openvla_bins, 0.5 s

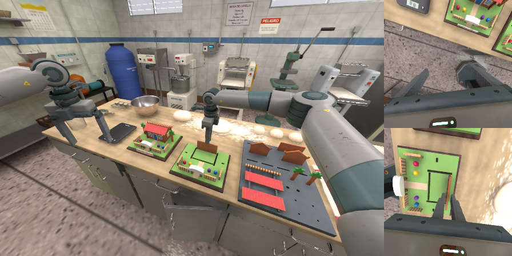R 92 70 733, 1 81 58, 39 -54 75, 17. L -410 50 520, 0 82 57, 100 -5 7, 128. Base. Camera 594, 0 -82 -58

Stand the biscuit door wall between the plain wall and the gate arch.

169 100 107 129 182 167 34 128 128 128 128 128 128 255 128 128 128
